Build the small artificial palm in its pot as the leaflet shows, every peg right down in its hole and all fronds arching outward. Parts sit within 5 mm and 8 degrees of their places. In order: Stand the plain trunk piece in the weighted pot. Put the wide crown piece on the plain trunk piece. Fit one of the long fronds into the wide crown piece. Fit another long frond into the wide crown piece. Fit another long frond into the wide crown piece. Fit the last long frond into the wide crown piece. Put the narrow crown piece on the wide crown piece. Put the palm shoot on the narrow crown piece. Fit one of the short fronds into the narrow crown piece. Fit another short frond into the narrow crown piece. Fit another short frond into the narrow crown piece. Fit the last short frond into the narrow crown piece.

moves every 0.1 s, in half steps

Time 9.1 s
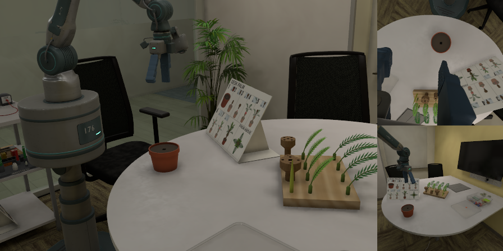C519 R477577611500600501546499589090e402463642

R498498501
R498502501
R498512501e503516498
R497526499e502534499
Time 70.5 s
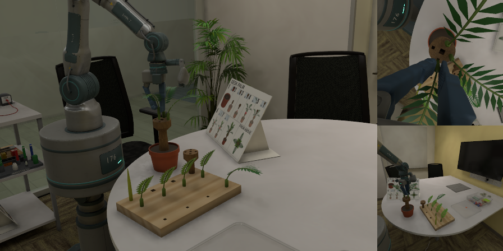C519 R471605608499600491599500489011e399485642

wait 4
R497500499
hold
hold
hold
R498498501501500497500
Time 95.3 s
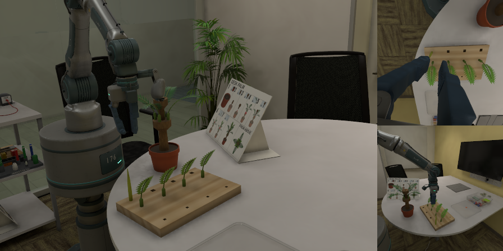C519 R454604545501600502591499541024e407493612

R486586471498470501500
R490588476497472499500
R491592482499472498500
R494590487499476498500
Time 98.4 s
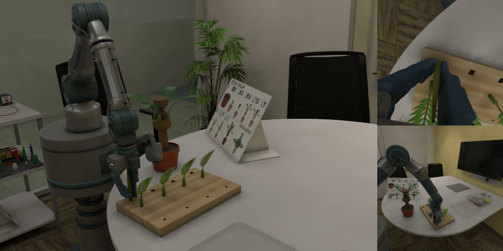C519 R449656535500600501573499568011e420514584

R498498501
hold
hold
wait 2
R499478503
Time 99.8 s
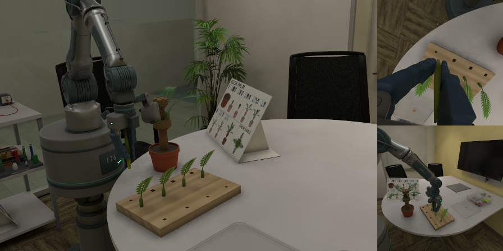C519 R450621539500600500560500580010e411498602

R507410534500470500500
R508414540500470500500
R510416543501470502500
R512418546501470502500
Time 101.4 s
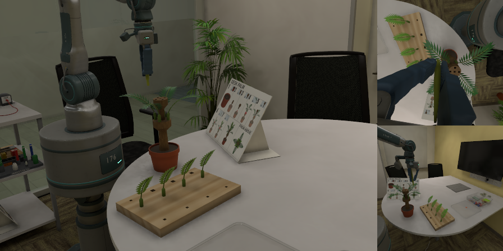C519 R464567591500600499474501597010e388483645

R525490590503470501500
R524510588504472500500
R524532584503476498500
R517552565502482499500
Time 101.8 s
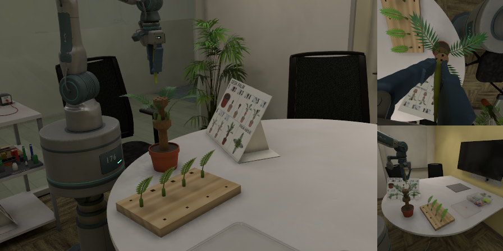C519 R469570611500600499453500588010e384483648

R510564543502488499500
R505560520
R501544506
R498526501
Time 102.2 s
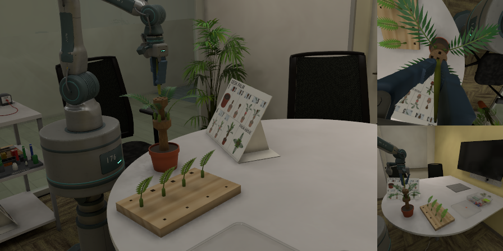C519 R470582615499600500450500586010e387483647

R497514502
R498504501
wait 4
R497498499
hold
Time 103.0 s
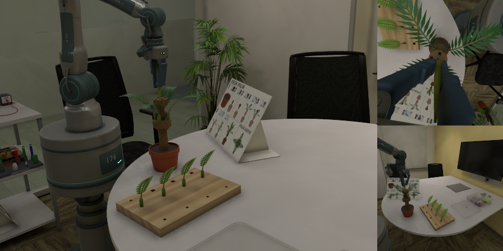C519 R470583615500600500450500587010e387483646

hold
hold
R498502501503500501500
R500504500
R500506500
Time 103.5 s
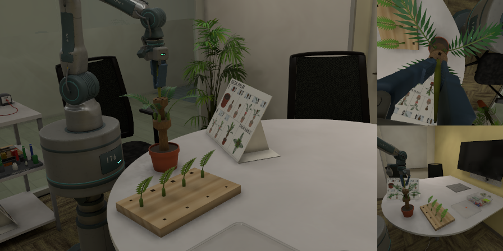C519 R470584615499600501450498587010e388483646

R498506501
R497508502
R498512501
R498518501
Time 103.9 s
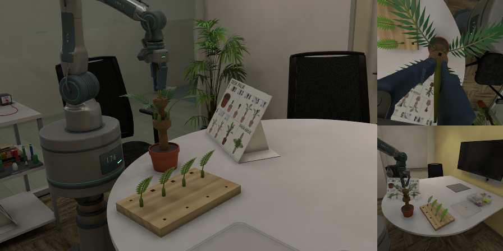C519 R470587615499600501450498587010e389483646

R498522501
R498520501
R498514501
R497506502
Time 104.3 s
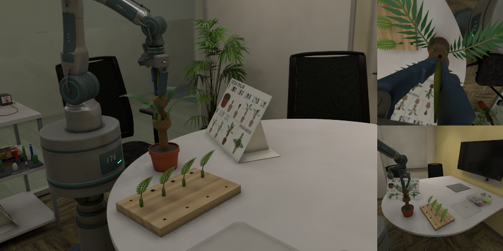C519 R470590615499600501450499587010e391483645

hold
hold
hold
R498500501502500499512
hold
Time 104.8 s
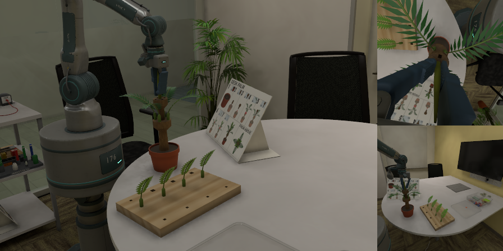C519 R470590615500600502450498587011e391483645

hold
hold
R498488501
R497468502
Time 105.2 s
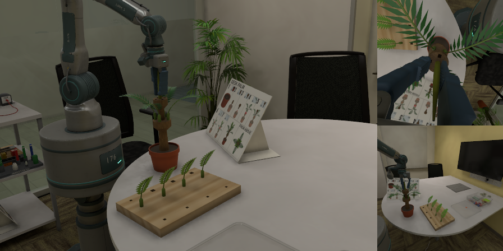C519 R470590615500600502450498587022e391483645

R495450503
R495438503
R498432501
R499430498
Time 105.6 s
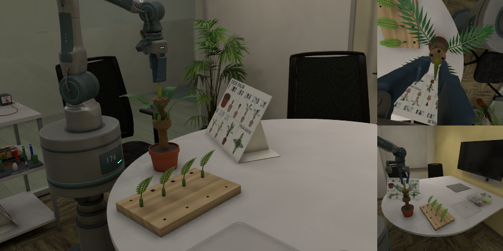C519 R470576616500600502450498587022e385483647

R496428500
R489426505
R472436512499500503540
R453458522499500503540
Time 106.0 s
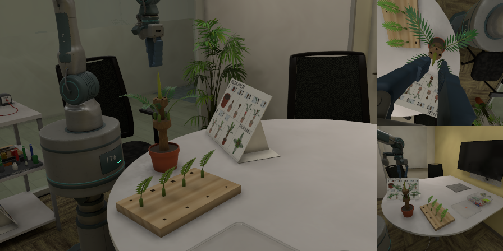C519 R468563616500600502450498586022e380483649

R450472526500500500540
R461472520500500500540
R477474512501500502540
R490480506501500502526
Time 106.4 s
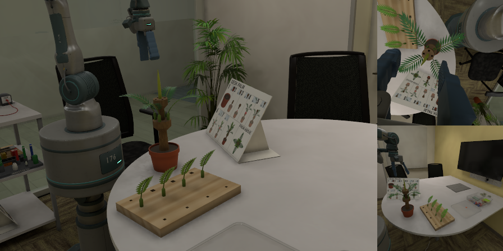C519 R459557620500600502450498586078e371484653

R495488503
hold
hold
hold
R506506487
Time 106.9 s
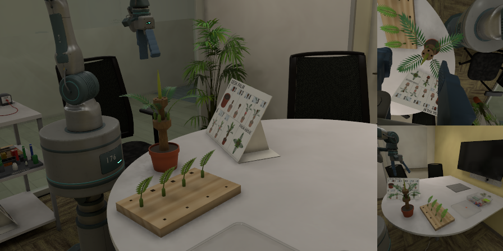C519 R459556621499600502450498586090e371484653

R516516469
R532522445503498501500
R543524429504496502500
R547524417502496503500
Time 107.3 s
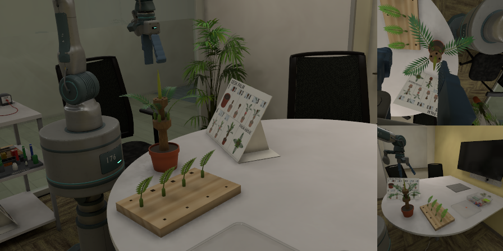C519 R466560610498600504449496586090e382483649

R549524413501496502500
R549524413500494500500
R552526413496494498500
R552526413493494497500
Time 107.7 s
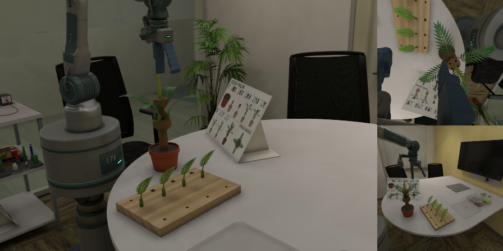C519 R478566591497600505445494584090e400485638

R549528413493494497460
R549532413493494497460
R550536414495494496460
R550538417496494498460
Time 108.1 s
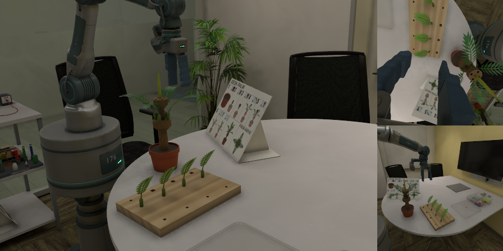C519 R489574572498600502442497581050e414490626

R547542417497494499480
R543550421500494500500
R539558426507494503500
R535566436511494507500
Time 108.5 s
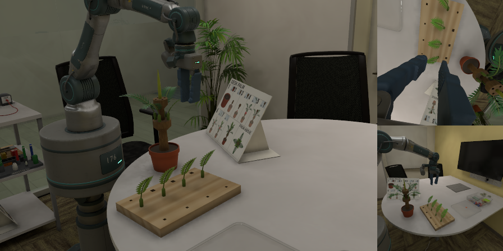C519 R498583557497600503438496579030e428501611

R528572443514494510500
R519578458516494514500
R508580471519496516500
R499578487523496518500
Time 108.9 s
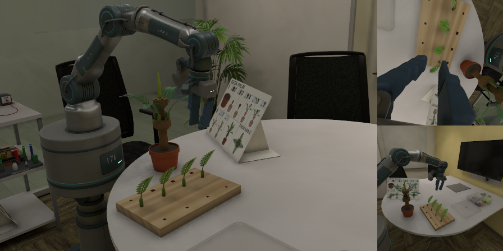C519 R504600546487598515436480574030e443520596

R492576498524496520500
R485576510523496521500
R480576517522496520500
R475572525517498516500
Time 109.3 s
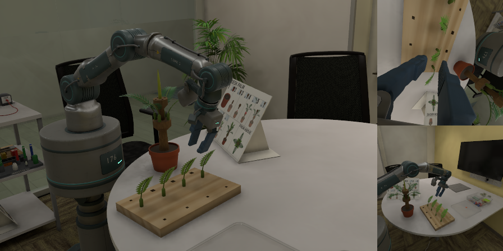C519 R501619546470589533439455566030e451539586

R474566526511498510500
R477550524
R486536518501500502500
R491520512
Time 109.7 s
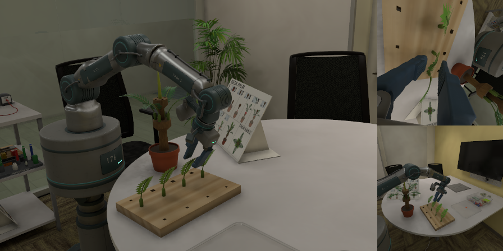C519 R496631550465586537441449563030e452542586

R494510509
R496502505
hold
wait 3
R500496504
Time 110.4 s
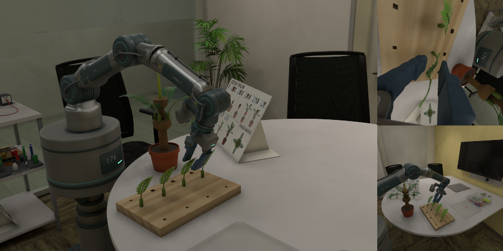C519 R496633551465586538441449563030e452542586

hold
hold
hold
R497506507
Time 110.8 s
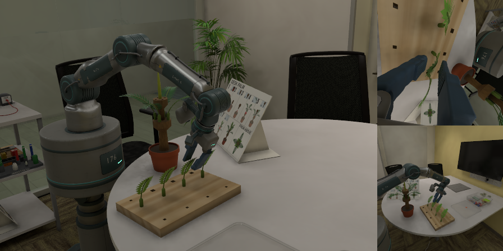C519 R496633551465586537441449563030e452542586

R495518510
R489532516
R484540519
R486536516
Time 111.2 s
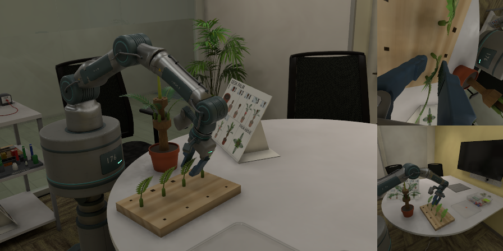C519 R493641554465586538442449563030e452541586

R492524510
R496512505
R499504503
hold
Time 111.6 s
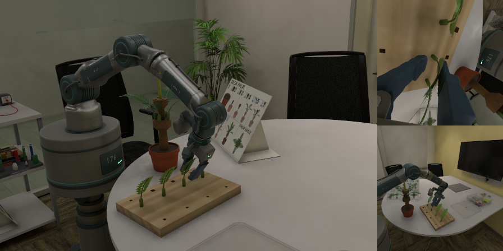C519 R493644554465586538442449563030e453542586

hold
R498496501500498500470
R500498500
hold
hold
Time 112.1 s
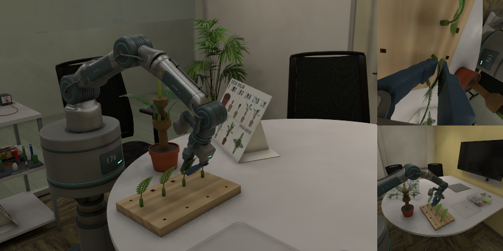C519 R493644554465586537441449562002e453543586

hold
hold
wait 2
R499478503
R499458503
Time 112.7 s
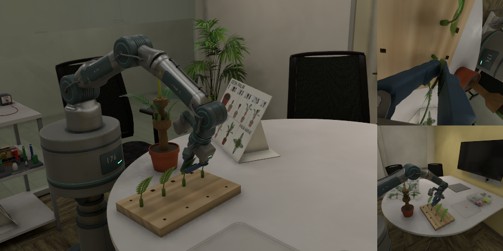C519 R493643554465586537441448562002e453542586

R498438504499500498500
R497430507495496496500
R498416513486484485500
R497406521477470474500
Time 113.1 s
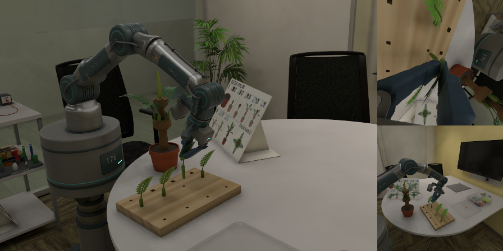C519 R493628555468589532435455561002e448529591

R494404532472458466500
R494408539471452461500
R495412548478448464500
R494412558485446469500
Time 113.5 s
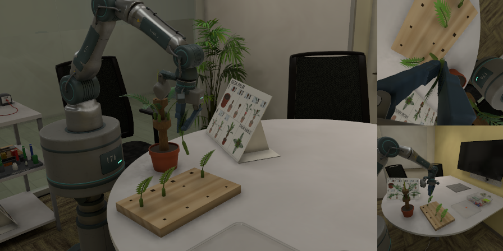C519 R492611562485599507412484544002e431502612

R490414567494444483500
R484414573500444496500
R482420577502444511500
R478424578501444525500
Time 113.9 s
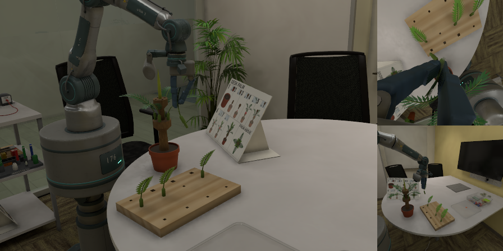C519 R489591578494600499400494498002e417491626

R475428577497446537500
R475430577492450545500
R474432580487456548500
R476436583484462543500
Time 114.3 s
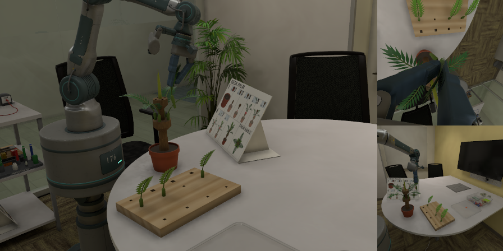C519 R483576595468594485414465463002e417490635

R477442588489476528500
R476450590494490513500
R478468578
R484488562
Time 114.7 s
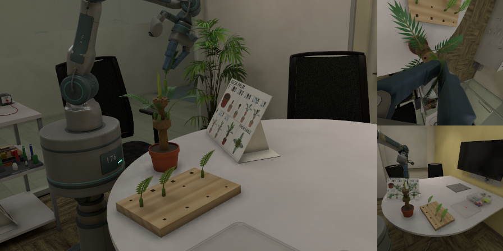C519 R479566611460588474424452455002e413487643

R492512536
R497524514
R497522502
R497512499
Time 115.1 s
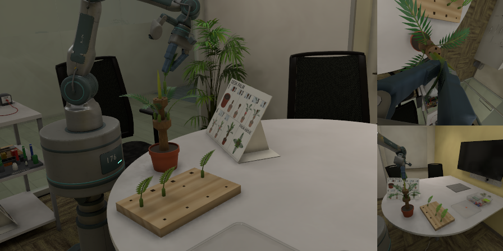C519 R477570618458587475424451456002e413487644

R497504499
hold
hold
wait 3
R496498498
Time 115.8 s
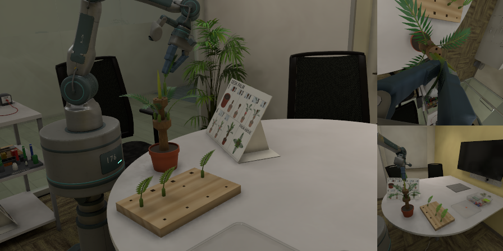C519 R477571618458588475424452456002e413488644

hold
hold
hold
R496502500501500502500
R493504500
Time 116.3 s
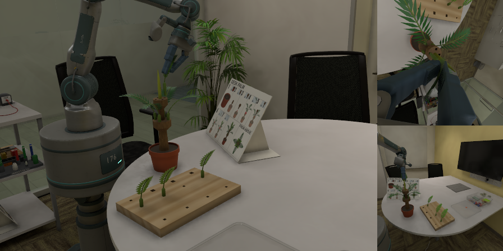C519 R477571617458587476424451456002e413488644

R493506500503500501500
R496506500
R496510500
R497512499
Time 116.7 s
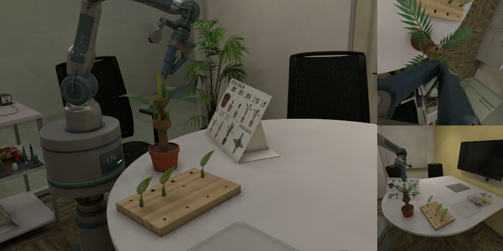C519 R477573617458588477425452455002e414488644

R497518499
R498522501
R498520501
R497514499
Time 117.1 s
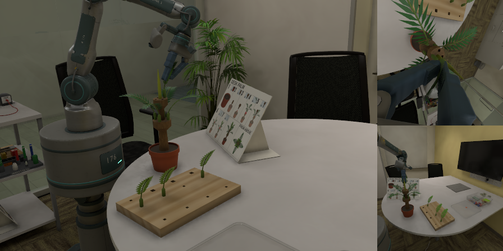C519 R477578617457587477425451455002e415488644

R497506499
hold
hold
R497498499500500500520
hold
